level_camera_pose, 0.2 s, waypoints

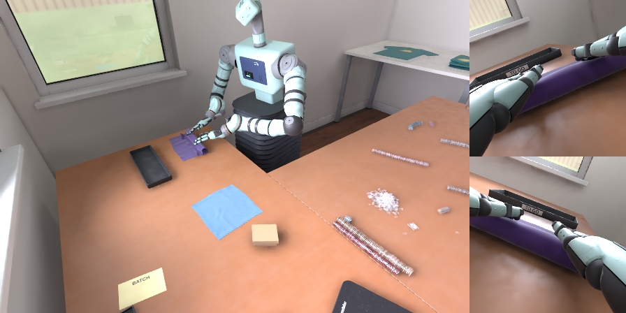R -209 713 1220, 0 85 -53, -88 -25 -40, 25, tips 47 87 62, 23 120 82, 7 130 85. L -175 716 1153, -43 85 29, 82 24 52, 25, tips 46 -87 62, 22 -120 81, 5 -131 83. Base. Camera 714, -3 57 82, 100 5 0
R448678555500585447412475460025t500500500i500500500m500500500 L456679538457585529582524552025t500500500i500500500m500500500 B500500500

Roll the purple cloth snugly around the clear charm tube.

R438681549501585448411476460024t500500501i500499500m496498502 L446682533458585530582523552025t500501501i499501501m498503503 B500500499
